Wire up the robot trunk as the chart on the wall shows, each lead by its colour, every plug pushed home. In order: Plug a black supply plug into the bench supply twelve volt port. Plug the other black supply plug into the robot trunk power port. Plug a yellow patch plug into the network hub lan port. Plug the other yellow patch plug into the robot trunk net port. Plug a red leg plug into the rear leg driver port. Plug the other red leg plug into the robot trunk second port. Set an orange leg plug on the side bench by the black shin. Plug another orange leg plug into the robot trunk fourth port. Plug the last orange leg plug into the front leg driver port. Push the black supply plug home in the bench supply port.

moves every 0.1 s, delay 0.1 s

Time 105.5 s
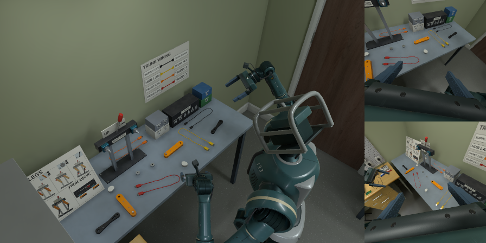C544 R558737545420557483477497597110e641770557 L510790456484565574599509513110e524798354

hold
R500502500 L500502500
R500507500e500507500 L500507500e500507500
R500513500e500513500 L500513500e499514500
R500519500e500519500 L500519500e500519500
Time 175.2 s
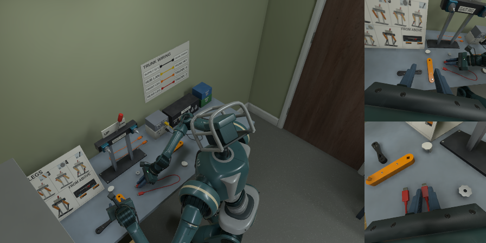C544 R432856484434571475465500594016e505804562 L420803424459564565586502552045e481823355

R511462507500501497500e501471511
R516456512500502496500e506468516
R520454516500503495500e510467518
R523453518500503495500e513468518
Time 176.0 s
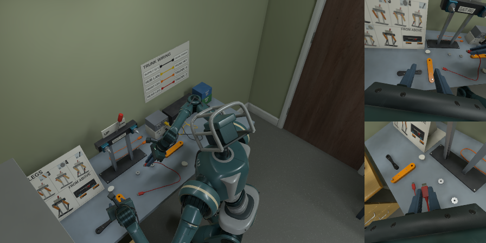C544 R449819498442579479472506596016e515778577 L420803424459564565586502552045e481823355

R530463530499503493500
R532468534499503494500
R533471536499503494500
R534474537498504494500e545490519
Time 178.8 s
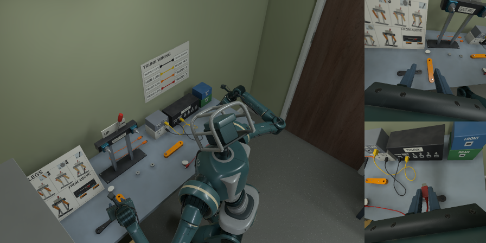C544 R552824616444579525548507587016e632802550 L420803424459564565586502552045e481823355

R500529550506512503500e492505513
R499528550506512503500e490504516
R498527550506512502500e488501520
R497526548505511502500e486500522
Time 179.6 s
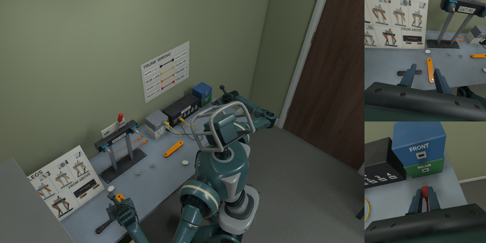C544 R551847653450571550570500571016e622803565 L420803424459564565586502552045e481823355

R491509510
R494505505
hold
R499499500
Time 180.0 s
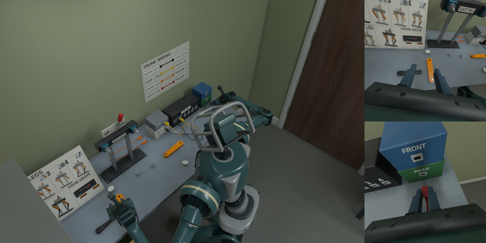C544 R548850656450571551571499570016e620802568 L420803424459564565586502552045e481823355

hold
R499500500
R497501503
R495501507500500501500
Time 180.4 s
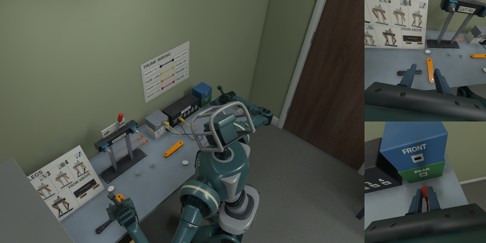C544 R548850656450571551571500570016e619802568 L420803424459564565586502552045e481823355

R494501508
R493501508
R494500507
R494500506
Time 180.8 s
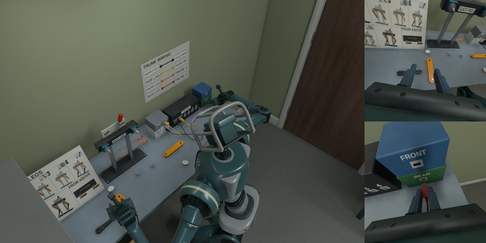C544 R545850660450570550571500571016e616801572 L420803424459564565586502552045e481823355

R495500505500500501500
R494500505
R495501505
R495500505
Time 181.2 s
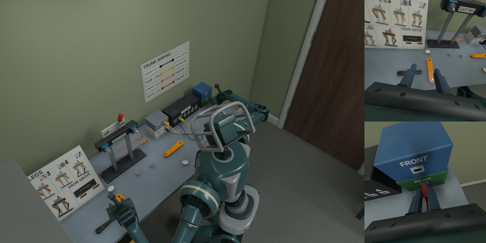C544 R543850662449570550571501570016e614799574 L420803424459564565586502552045e481823355

R494499506500500500500
R493499507
R492499508
R490499509
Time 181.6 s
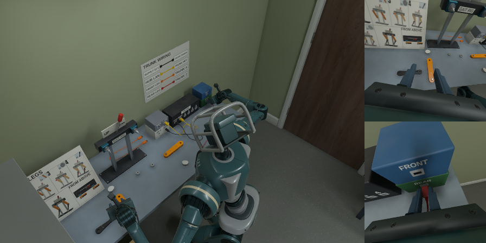C544 R542850663450571549571501571016e612798576 L420803424459564565586502552045e481823355

R493499507
hold
R497499503
R501499499
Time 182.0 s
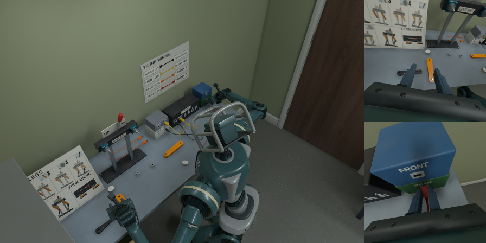C544 R541850663450571549571501571016e612798576 L420803424459564565586502552045e481823355

R501499498
hold
hold
R500499499500500500510
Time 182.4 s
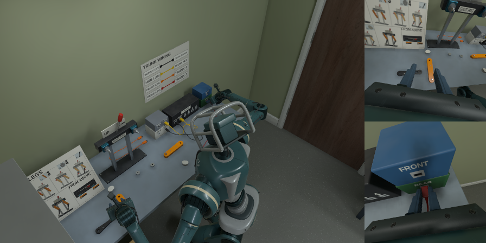C544 R542850663449570550571501570016e613798576 L420803424459564565586502552045e481823355

R500499499500500500509
hold
hold
R502497498
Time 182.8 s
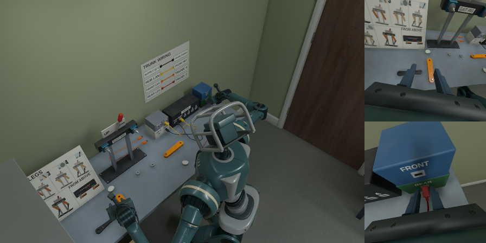C544 R542850663450570550571501570025e613798575 L420803424459564565586502552045e481823355

R504490496
R504483491500497500500
R502478483500493500500
R499480475500488500504
